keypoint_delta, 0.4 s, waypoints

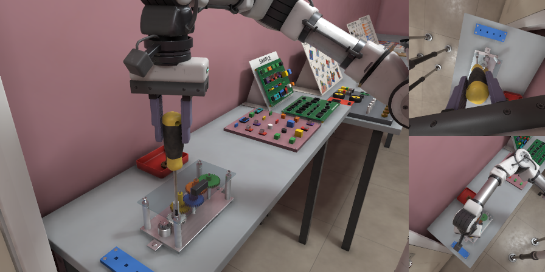R -50 222 456, 0 100 -2, -99 1 14, 33. Base. Camera 1275, 0 44 90, 100 -1 0

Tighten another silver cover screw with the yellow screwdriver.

R496494498489499535522500470
